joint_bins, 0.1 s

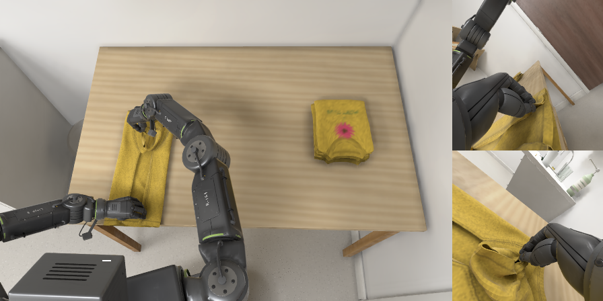R joints 83 11 -118 39 -37 40 123, 668 -57 843, 0 2 -100, 48 88 1, 0, tips 13 35 105, 18 41 105, 7 43 106, -10 38 102, -23 39 92. L joints 78 37 -123 101 3 27 53, 369 -3 827, -10 -51 -86, 16 84 -52, 0, tips 12 -32 105, 18 -43 106, 5 -43 106, -11 -38 102, -23 -40 92. Torso joints 718. Base. Camera 20 -228 1952, 40 -7 -91, -26 -96 -4

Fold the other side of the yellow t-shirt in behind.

127 127 128 126 128 128 128 0 128 128 128 128 128 128 128 128 128 128 128 128 128 128 128 126 128 129 127 128 129 127 0 128 128 128 128 128 128 128 128 128 128 128 128 128 128 128 128 128 128 128
